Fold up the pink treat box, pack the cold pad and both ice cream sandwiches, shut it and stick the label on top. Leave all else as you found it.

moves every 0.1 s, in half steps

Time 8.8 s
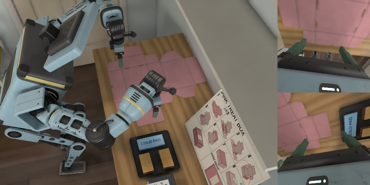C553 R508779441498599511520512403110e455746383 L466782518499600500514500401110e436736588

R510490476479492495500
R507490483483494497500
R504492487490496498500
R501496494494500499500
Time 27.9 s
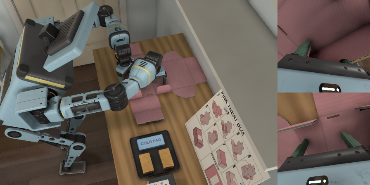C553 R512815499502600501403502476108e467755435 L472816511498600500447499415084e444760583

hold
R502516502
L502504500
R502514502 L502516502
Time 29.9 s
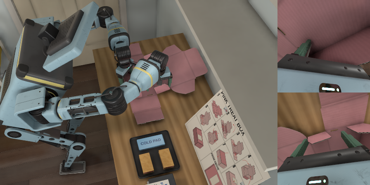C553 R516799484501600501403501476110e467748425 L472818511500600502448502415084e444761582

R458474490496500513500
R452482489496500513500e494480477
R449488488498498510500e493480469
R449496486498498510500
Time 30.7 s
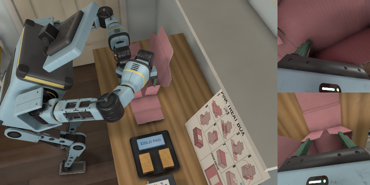C553 R498794480498600500403498476092e464742413 L472818511500600502448502415084e444762582

R490534500500500502500
R496542501498500502484
R500548500499500504500
R504548499
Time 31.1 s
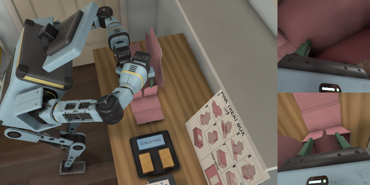C553 R497795480500600501403501476074e464742410 L472818511500600502448502415084e444762582

R502548500
hold
hold
R504536499497498505500 L502508500
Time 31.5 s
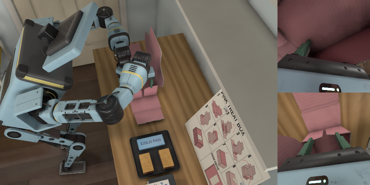C553 R497795480500600501403501476073e464743410 L472818511500600502448502415084e444762582

R504526499 L502480500
R504524497498500502500 L502440500
R504524497499500504488 L500408500
L500400500e494442499
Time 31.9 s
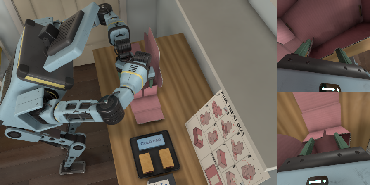C553 R497796480500600501403500476062e464742410 L472804511498600500448499415084e444757582

R502522500499500504500 L501408506498496502460
L501440544500482500460
L501478587500464498460
L500494607500456498460
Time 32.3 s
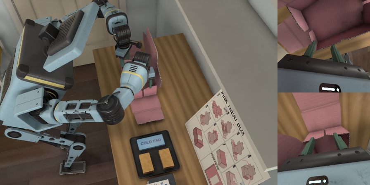C553 R497796480500600501403500476062e464742410 L472793523499600499465499406043e439749590

L500498607500456498460
L502502605498460500465e443504576
L500508605496464501500e439510574
L500516603492468499500e430518574
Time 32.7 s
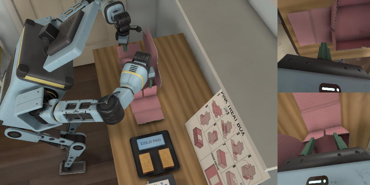C553 R497796480500600501403500476062e464742410 L471793546500600497493497400000e426751607

L499522599488472500500
L502524601486474500500
L501526599484476500500
L500530593484476499500
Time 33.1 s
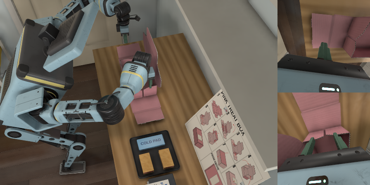C553 R497796480500600501403500476062e464742410 L471798568502599485513485402000e411757620

L501536583486476498500
L502554564492484499500
L503572544496492501500e468520515
L504576524
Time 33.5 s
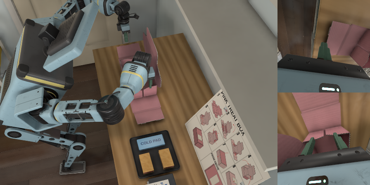C553 R497796480500600501403500476062e464742410 L470809580505598480523479405000e400763626

L503564508500498500500
L502538500
hold
hold
hold
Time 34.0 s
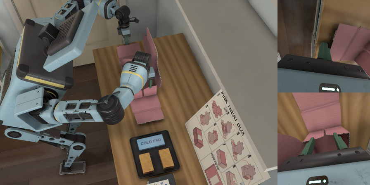C553 R497796480500600501403500476062e464742410 L470817581505598480523479405000e399765627

L502502500
hold
L504504499
L506504499
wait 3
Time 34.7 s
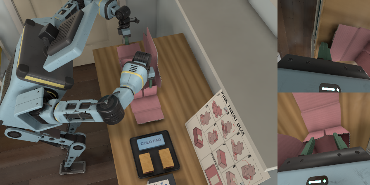C553 R497796480500600501403500476062e464742410 L471818581505598480523479405000e399765626

R504526497 L504500485485500496500
R504532497 L506494471470500492500
L509478464464500491500
R502532498 L512462460462500492500
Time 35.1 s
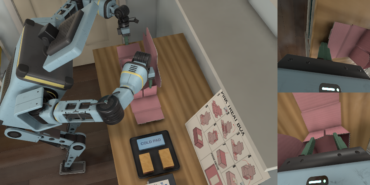C553 R497796480501600501403501476061e464743410 L471815577509593464523462410000e396767628

L519450438462502492500
L523458424465502493500
L519496442475500494500e508508497
L513536466485500496500e506512497
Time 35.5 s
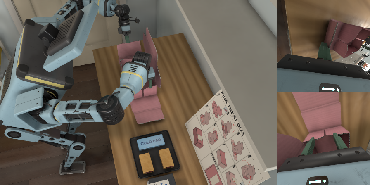C553 R497796480501600501403501476061e464742410 L474808565514581443519441422000e397768627

L510556474
L507550481
L506528487498500500500
L506504489496500499540
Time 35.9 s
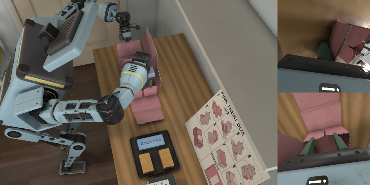C553 R497796480501600501403501476061e464743410 L475816560514579440519438424000e398771627

L507480491494500499540
L506462487493500497540
L516456471496500488540
L525460454499500478535
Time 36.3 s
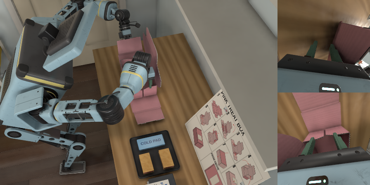C553 R497796480501600501403501476061e464743410 L477809558518575437516434426049e398770627

L532462444502500475500
L536462444506500475500
L538466447508500474500e534484485
R502532500 L535474452510498476500e536480482
